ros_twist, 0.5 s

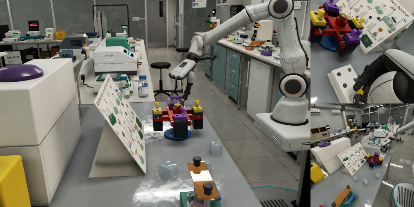R 549 -170 947, 0 1 -100, 87 49 0, 5, tips 22 53 176, 34 78 178, 9 79 178, -14 58 83, -30 58 75. Base. Camera 839 1198 1374, -10 -94 -31, -99 11 -2

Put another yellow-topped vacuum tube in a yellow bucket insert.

twist: {linear: {x: 0.037, y: 0.059, z: 0.174}, angular: {x: 0.00, y: -0.01, z: -0.05}}
gripper: {position: 0.000}
thumb: {thumb_x: 0.000, thumb_y: 0.000, thumb_z: 0.000}
index: {index_x: 0.000, index_y: 0.000, index_z: 0.000}
middle: {middle_x: 0.000, middle_y: 0.000, middle_z: 0.000}
ring: {ring_x: -0.001, ring_y: 0.005, ring_z: -0.005}
little: {little_x: -0.001, little_y: 0.004, little_z: -0.005}
cmd_vel: {linear: {x: 0.000, y: 0.000}, angular: {z: 0.000}}
